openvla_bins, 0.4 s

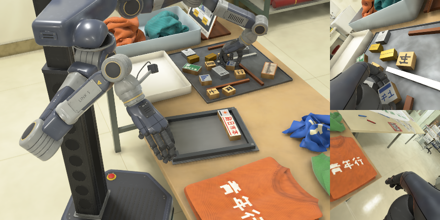R -23 95 1208, 4 80 60, 72 39 -57, 96, tips 15 -12 123, 21 106 124, 4 106 125, -13 107 122, -28 104 102. L 296 -209 1991, 4 80 60, 95 15 -26, 36, tips 15 -20 124, 23 -71 125, 7 -71 125, -10 -41 58, -21 -40 53. Base. Camera 1063, -4 -80 -60

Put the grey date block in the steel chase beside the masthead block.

128 128 128 128 128 128 255 128 128 128 128 128 128 128 128 128 128 128 128 128 128 128 125 101 89 129 144 140 56 128 128 128 128 128 128 128 128 128 128 128 128 128 127 127 128 128 128
